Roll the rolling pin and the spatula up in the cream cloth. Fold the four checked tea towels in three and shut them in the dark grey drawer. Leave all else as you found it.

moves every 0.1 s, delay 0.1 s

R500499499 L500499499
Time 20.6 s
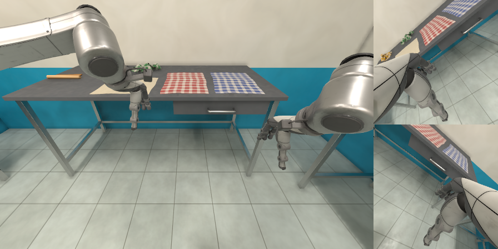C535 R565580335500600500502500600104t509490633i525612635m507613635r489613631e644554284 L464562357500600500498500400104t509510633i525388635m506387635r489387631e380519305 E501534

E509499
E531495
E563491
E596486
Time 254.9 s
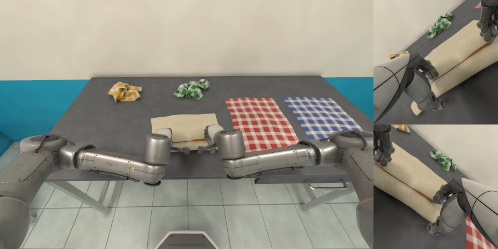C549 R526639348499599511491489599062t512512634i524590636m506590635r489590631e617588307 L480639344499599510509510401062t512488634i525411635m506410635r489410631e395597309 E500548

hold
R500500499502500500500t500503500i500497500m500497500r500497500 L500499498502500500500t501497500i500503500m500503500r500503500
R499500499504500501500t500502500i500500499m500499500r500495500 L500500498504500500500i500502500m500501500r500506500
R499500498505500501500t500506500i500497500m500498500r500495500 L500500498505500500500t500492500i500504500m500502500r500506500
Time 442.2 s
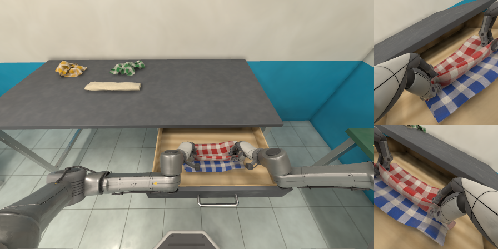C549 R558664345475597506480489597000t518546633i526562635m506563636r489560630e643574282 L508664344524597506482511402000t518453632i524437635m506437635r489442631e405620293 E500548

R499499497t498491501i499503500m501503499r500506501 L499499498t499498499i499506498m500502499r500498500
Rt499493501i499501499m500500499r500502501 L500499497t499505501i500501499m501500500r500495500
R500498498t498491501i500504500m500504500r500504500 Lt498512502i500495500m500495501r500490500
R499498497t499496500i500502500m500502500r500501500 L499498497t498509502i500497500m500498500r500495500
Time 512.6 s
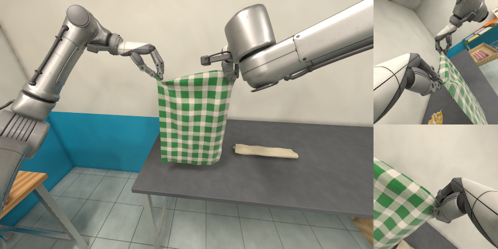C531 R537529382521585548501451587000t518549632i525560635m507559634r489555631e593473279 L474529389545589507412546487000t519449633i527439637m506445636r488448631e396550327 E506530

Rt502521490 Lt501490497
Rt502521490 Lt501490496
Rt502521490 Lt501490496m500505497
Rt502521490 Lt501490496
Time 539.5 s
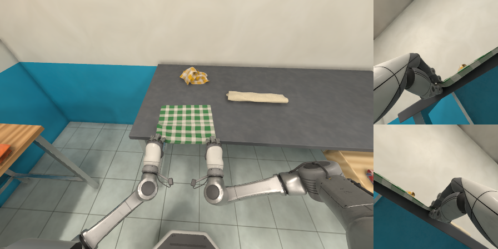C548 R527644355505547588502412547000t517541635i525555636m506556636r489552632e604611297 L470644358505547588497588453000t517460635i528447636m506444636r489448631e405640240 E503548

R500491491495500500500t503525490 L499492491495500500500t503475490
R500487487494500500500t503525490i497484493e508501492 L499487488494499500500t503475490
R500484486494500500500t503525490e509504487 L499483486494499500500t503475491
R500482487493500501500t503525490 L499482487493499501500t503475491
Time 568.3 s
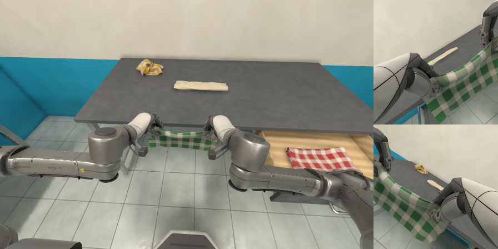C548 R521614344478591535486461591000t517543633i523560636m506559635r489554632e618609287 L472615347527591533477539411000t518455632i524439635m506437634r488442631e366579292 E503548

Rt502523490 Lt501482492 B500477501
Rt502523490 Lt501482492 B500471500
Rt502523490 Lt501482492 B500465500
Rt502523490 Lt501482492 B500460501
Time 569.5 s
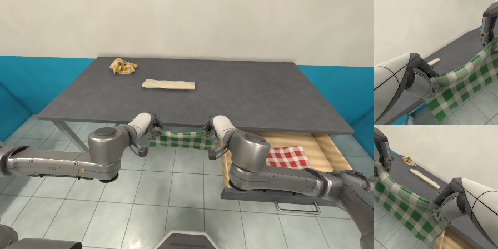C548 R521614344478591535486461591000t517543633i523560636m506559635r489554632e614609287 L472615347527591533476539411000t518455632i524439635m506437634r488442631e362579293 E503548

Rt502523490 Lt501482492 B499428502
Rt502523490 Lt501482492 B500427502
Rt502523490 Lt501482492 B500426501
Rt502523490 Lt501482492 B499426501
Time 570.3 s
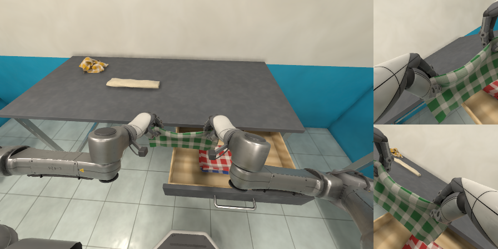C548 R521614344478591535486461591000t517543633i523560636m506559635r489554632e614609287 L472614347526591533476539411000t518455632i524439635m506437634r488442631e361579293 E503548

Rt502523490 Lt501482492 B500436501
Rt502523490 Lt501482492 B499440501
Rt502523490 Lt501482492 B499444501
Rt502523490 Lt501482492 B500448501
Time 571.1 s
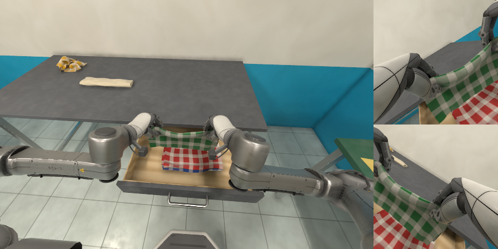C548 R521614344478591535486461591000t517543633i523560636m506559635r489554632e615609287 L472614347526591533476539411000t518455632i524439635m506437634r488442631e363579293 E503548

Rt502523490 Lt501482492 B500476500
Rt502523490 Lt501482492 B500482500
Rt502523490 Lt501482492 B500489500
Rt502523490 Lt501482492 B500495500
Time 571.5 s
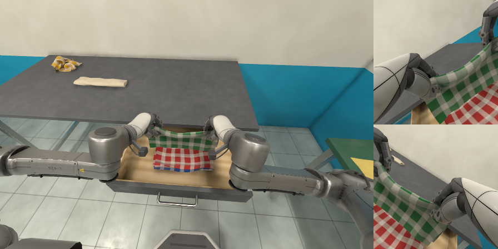C548 R521614344478591535486461591000t517543633i523560636m506559635r489554632e616609287 L472614347526591533476539411000t518455632i524439635m506437634r488442631e364579293 E503548

Rt502523490 Lt501482492
Rt502523490 Lt501482492
Rt502523490 Lt501482492
Rt502523490 Lt501482492
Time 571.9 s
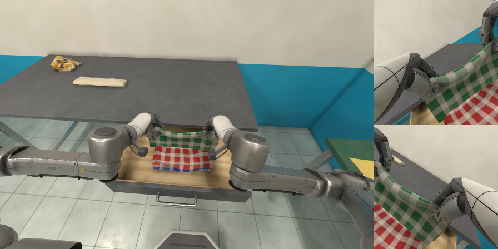C548 R521614344478591535486461591000t517543633i523560636m506559635r489554632e618609287 L472615347527591533476539411000t518455632i524439635m506437634r488442631e366579292 E503548

Rt502523490 Lt501482492
Rt502523490 Lt501482492
Rt502523490 Lt501482492
Rt502523490 Lt501482492
Rt502523490 Lt501482492
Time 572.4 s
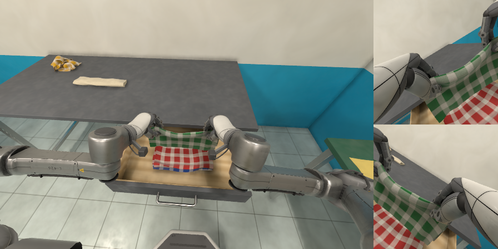C548 R521614344478591535486461591000t517543633i523560636m506559635r489554632e618609287 L472615347527591533476539411000t518455632i524439635m506437634r488442631e365579292 E503548

Rt502523490 Lt501482492
R500499500t502523490 L500499500t501482492
R501501508499500500500t502523490 L500501508499500500500t501482492
R501504519498500500500t502523490 L500504519498500500500t501482492
R501507529t502523490 L500506530498500500500t501482492
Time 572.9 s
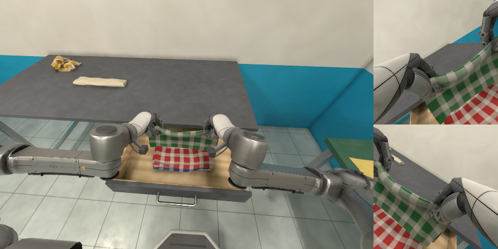C548 R521615347478591534486462592000t517543633i523560636m506559635r489554632e618608288 L472615349527591532476538411000t518455632i524439635m506437634r488442631e366578293 E503548

R501509536498500501500t502523490e499491511 L500508536498500501500t501482492
R501510537498500501500t502523490e498491512 L500510537498500501500t501482492e508495514
R501510536498500501500t502523490e496493511 L500510536498500500500t501482492e509496514
R501512530t502523490e495497508 L500511529498500500500t501482492e509500511
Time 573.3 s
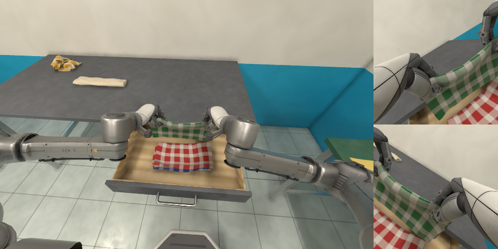C548 R521619361478592531486466593000t517543633i523560636m506559635r489554632e617605291 L472619364526592528476534409000t518455632i524439635m506437634r488442631e368576298 E503548

R501515522499500500500t502523490 L500514521t501482492e508504508
R501520513498500500500t502523490 L500519513498500500500t501482492e507509504
R501525506497500501500t502523490 L500525507497500500500t501482492e507513502
R501528502497501501500t502523490 L500528503497500500500t501482492e508515501
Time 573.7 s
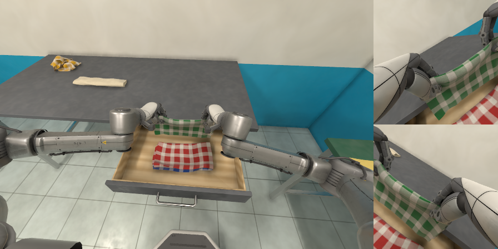C548 R521627370477593527486469594000t517543633i523560636m506559635r489554632e615604294 L472627373526593525476531408000t518455632i524439635m506437634r488442631e371578301 E503548

R501527501497501500500t502523490 L501528501497500500500t501482492e507515500
R501523499497500500500t502523490 L500523498497500501500t501482492e505511500
R500517497498500500500t502523490 L500516496498500501500t501482492e503508499
R500512493498500500500t502523490 L500512493498500500500t501482492e502506498
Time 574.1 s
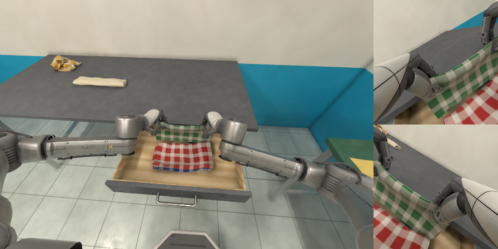C548 R522638370477595523486473595000t517543633i523560636m506559635r489554632e614608291 L472638373525595520475526407000t518455632i524439635m506437634r488442631e374583301 E503548

R500511490498500500500t502523490 L499511491498500500500t501482492
R500512488497500500500t502523490 L499512488498500500500t501482492
R499512487497500501500t502523490 L499512486497500500500t501482492
R499513485497500501500t502523490 L499513484496500501500t501482492
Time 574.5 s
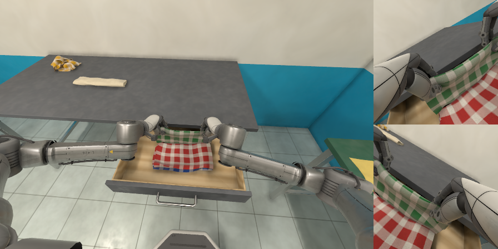C548 R521644366477595520487477596000t517543633i523560636m506559635r489554632e613611289 L472644369526595517475523406000t518455632i524439635m506437634r488442631e374586299 E503548

R500513482496500500500t502523490m500492497 L499513483496500501500t501482492
R500513481496500500500t502523490 L500513482497500500500t501482492
R499515482497500500500t502523490 L499514482497500500500t501482492
R499516482497500500500t502523490r500499500 L499515482496500500500t501482492e499505495
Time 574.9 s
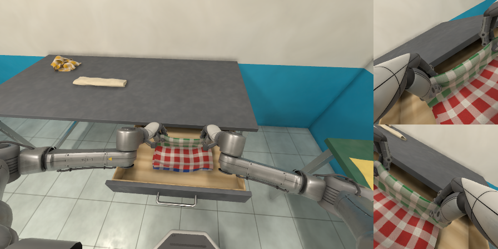C548 R521650359476596515487482597000t517543634i523560636m506559635r489554632e614614284 L471650362525596512475518405000t518455632i524439635m506437634r488442631e373589296 E503548

R500515482496500500500t502523490i499484493 L499515482496500501500t501482492e499505496
R500514483t502523490 L499515482t501482492e499507494
R499513483498500500500t502523490i498485494 L500513483498500500500t501482492
R499512484498500500500t502523490 L500511484t501482492
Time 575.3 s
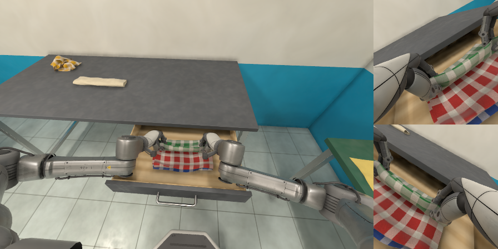C548 R520657351476597510487486598000t517543633i526559635m506559636r489553632e614617280 L471657354524597508475514404000t518455632i524439635m506437634r488442631e372592293 E503548

R500511485t502523490e502503493 L499511485498500500500t501482492
R500510487498500500500t502523490e502502494 L499509488t501482492
R500507491t502523490i497485494e501502496 L500507491499500500500t501482492
R500503495t502524490 L500504494499500500500t501482492
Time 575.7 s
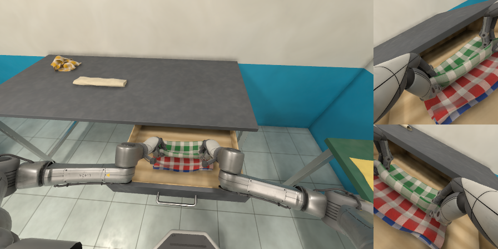C548 R520662346476597508487489598000t517543634i525559636m506559636r489553632e614619276 L470662349525597506475512404000t518455632i524439635m506437634r488442631e372595290 E503548

Rt502524490 Lt501482492
Rt502524490 Lt501482492
Rt503524490m500491496 Lt501482492
Rt503524490 Lt501482492
Rt503524490 Lt501482492
Rt503524490r500499500 Lt501482492
Rt503524490 Lt501482492
Rt503524490 Lt501482492
Rt503524490 L500498499t501482492
Rt503524490 Lt501482492
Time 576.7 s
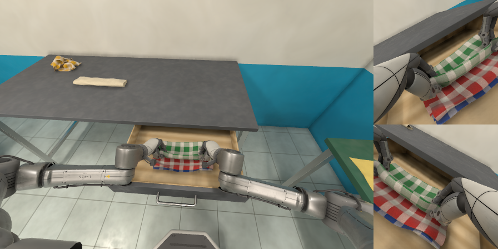C548 R520662345477597508487489599000t517544634i526559636m507559636r489552632e614620275 L470662348525597505475511404000t518455632i524439635m506437634r488442631e372595289 E503548

Rt503524489i496484493 Lt501482492
Rt503524489 Lt501482492
Rt502522490i497485494m499491496 Lt501485494i499511496
R501499498t501513495i499491496m499496497r500504500 Lt501488496i499509497m500503499
Rt500501499i499499499m499501499r500509500 Lt500490497i499508497
Rt499496501i499503500m499503500r500509500 Lt500492497i499507497
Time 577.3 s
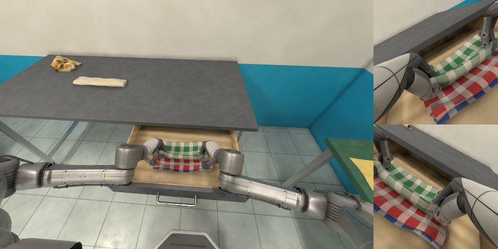C548 R520662345477597508487489599000t517544634i526559636m507560636r489555632e614620275 L470662348525597505475511404001t518455632i525439635m506437634r488442631e371595289 E503548

Rt499495501i499503500 Lt500495498i499506498m500502499r500501500
Rt499495501 Lt500497499i499505499m500502500
Ri500502500m500502500r500502499 L501499498t500497500
R500499498t500497500i500503500m500503500r500504499 Lt499501500i500501499m499500500r500497500
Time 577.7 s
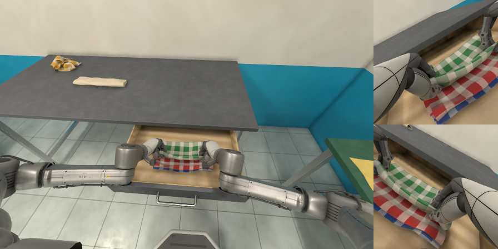C548 R520662345477597508487489599008t516538635i524562636m506562636r489562632e614620275 L470662348525597505475511404002t518456633i525439635m506437635r489443631e371595289 E503548

Rt500499500i500502500m500502500r500503500 L500499497t499506501i500497500m500498500r500493500
R500499497t499496500i500504500m500504500r500505500 Lt498511501i500492500m500494500r500490500
R500499497t500499500i500501500m500502500r500501500 L500498497t499506501i500496500m501498500r500495500
R500499497t499496500i500504500m500504500r500504500 Lt499506500i500495500m500496500r500495500
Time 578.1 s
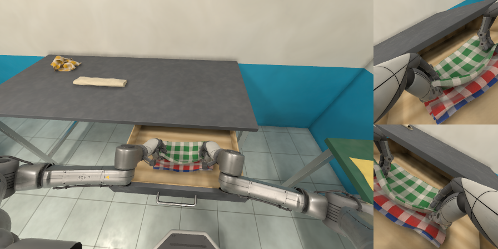C548 R520662344476597508487489599015t516535635i524566636m506566636r489567631e614620275 L470662347525597505475511404014t516464634i525434635m506434635r488435631e371595289 E503548

R500498497t500499500i500501500m500501500r500501500 L500498497t500502500i500498500m500498500
R500497497t499496500i500504500m500504500r500504500 L500498497t499505500i500495500m500495500r500494500
R500497497t500499500i500501500m500501500r500501500 L500497497t500503500i500498500m500498500r500497500
R500497497t499496500i500504500m500504500r500504500 L500497497t499505500i500495500m500495500r500495500
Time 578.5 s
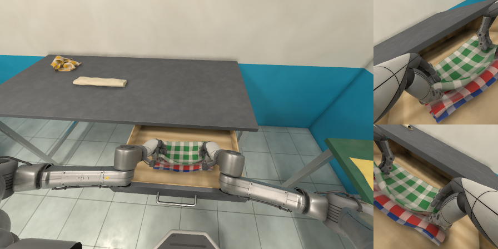C548 R520662343477597508487489599021t515532635i525569636m506569636r489570631e615620274 L470661346525597505475511404022t515468634i525430635m506430635r488429631e371595288 E503548

R500496497t500499500i500501500m500501500r500501500 L500496497t500502500i500498500m500498500r500498500
R500496497t499496500i500504500m500504500r500504500 L500496497t499505500i500495500m500495500r500495500
R500495497t500499500i500501500m500501500r500501500 L500495497t500503500i500498500m500498500r500498500
R500494497501500500500t499496500i500504500m500504500r500504500 L500494497501500500500t499505500i500495500m500495500r500495500
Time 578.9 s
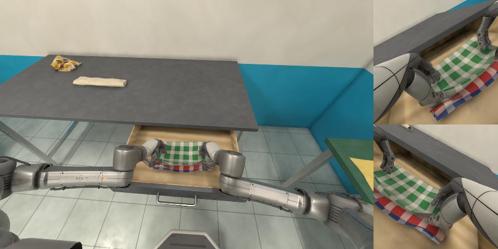C548 R520660342476597508487489599027t515529635i525572636m506573636r489573631e615620274 L470660345525597505475511404031t515473634i525426635m506425635r488425631e370595288 E503548

R500493497t500499500i500501500m500501500r500501500 L500492497502500500500t500502500i500498500m500498500r500498500
R500491497501500500500t499496500i500504500m500504500r500504500 L500491496t499505500i500495500m500495500r500495500
R500488497502500500500t500499500i500501500m500501500r500501500 L501489497502500500500t500502500i500498500m500498500r500498500
R500487498502500500500t499496500i500504500m500504500r500503500 L501487498t499505500i500495500m500495500r500495500e499493504
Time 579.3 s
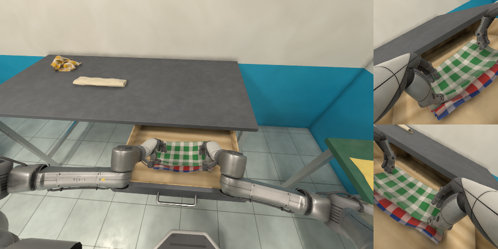C548 R520657341476597509487487598034t514526635i525576636m506576636r488577631e615620274 L470657344525597506476513404040t514477634i525421635m507421635r488420631e369594287 E503548

R500486499502500500500t500499500i500501500m500501500r500501500 L501485499502500500500t500502500i500498500m500498500r500498500
R501484501503500500500t499496500i500503500m500503500r500503500 L500484501503500500500t499505500i500495500m500495500r500495500
R501482503504500500500t500499500i500501500m500500499r500501500 L500482503504500500500t500502500i500498500m500498500r500498500
R500479505505499500500t499496500i500504500m500504500r500504500e502493509 L501479506505500500500t499505500i500495500m500495500r500496500
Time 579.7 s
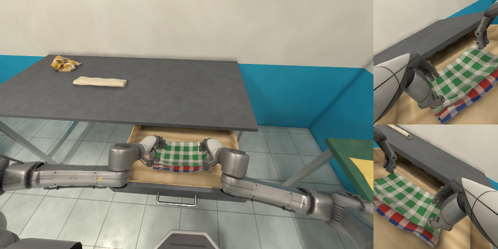C548 R520651342477596513487483598039t514523635i525578636m506578636r488579631e616619275 L470651345525596510476517404049t513482634i525417635m507416635r488416631e368591288 E503548

R500477507505500500500t500499499i500501500m500501500r500501500e502492511 L501477508505500500500t500502500i500498500m500498500r500498500
R501476508505500500500t499496499i500503500m500504500r500503500 L501476508505500500500t499505500i500496500m500496500r500495500
R502476509504500499500t500499500i500501500m500501500r500501500 L501476508504500500500t500502500i500498500m500499500r500498500
R504475509504501497500t499496500i500504500m500504500r500504500 L501475509504499502500t499505500i500495500m500496500r500496500
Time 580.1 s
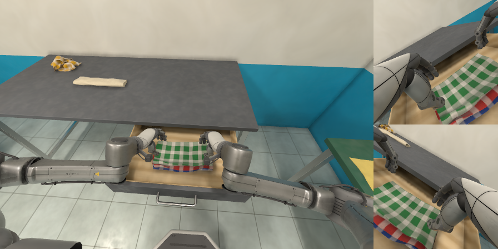C548 R520641345477595520486477596045t514520634i525581636m506581635r488582631e616616278 L470641348525595517476523406057t513486634i525413635m507412635r488412631e368588289 E503548

R506473509503502496500t500498500i500502500m500502500r500502500 L499473510504498503500t500502500i500498500m500498500r500499500e502484514
R510473510503502496500t499495500i500505500m500505500r500505500 L498472511503498504500t499503500i500497500m500496500r500497500
R514471510503502496500t500499500i500501500m500501500r500501500 L497471511503499504500t500499500i500501500m500499500r501500500
R516470511503502496500t499496500i500504500m500504500r500504500e509479515 L497471512504499503500t500499500i500501500
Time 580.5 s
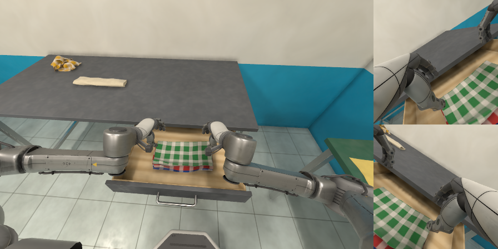C548 R524630350483595525487473595053t513516634i525585636m506586635r488586631e617612284 L469630354520595522477527407064t512489634i525409635m507409635r488409631e368582294 E503548

R517471510503502496500t500498500i500502500m500502500r500502500 L496471512504498503500t500497500i500503500m500503500r500503500
R518472510503502496500 L495472512503498504500t500494500i500503500m500502500
R518473510503501496500t500502500i500498500m500498500r500499500 L496473510503498504500t500499500i500501500m500501500r500501500
R517476509503501496500 L496475509503498504500t500498500i500502500m500503500r500502500
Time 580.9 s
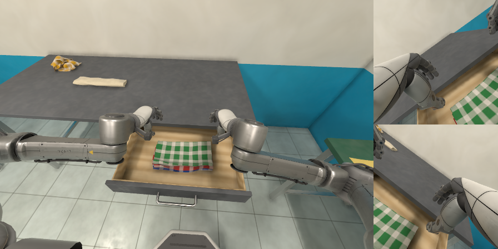C548 R531618355489595529488469594057t513514634i525587636m507588635r488588631e621603289 L467618359515595528477530407057t513485634i525412635m507411635r489411631e368575298 E503548

R515479507503502496500t501503500i500497500m500497500r500497500 L496479508504498504500t500497500i500504500m500505500r500504500e503486509
R511483505503502496500t500504500m500499500r500497500 L497483507504498504500m500505500r500504500
R507488503502502497500t501511498i500494499m500497499 L498488504503499503500t500493499i500504500m500501500
R503495501501501498500t500501500i500498500m500499500 Lt500500499i500501500m500501500
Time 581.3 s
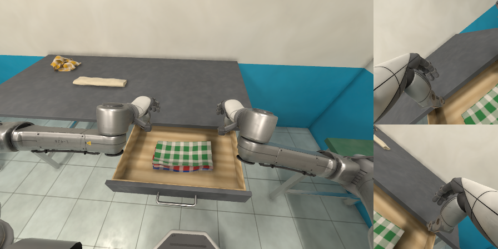C548 R537609359495594534489466593050t513518634i525584636m506585635r488585631e623597292 L465609363509594533478534408050t513482634i525416635m507416635r489415631e369569302 E503548

Ri500501500 Lt500501500
R500499499
hold
Rt500499500 B500501500
B500505500
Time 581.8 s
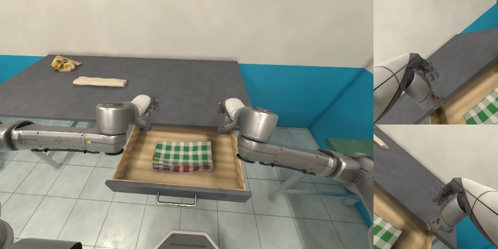C548 R538609359496594534489466593049t513519634i525584636m506584635r488585631e623596292 L465609363508594533478534409050t513482634i525417635m507416635r489415631e369568302 E503548

B500511500
B501518500
B501525500
B501531500
